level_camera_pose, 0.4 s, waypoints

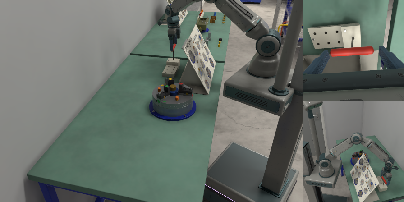R 118 686 1697, 3 100 0, 27 -1 96, 110. Base. Camera 1679, -2 55 84, 100 4 0
R530671674503600500527499596110 B500500500

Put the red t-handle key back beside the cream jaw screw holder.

R530656674501600500527500596110
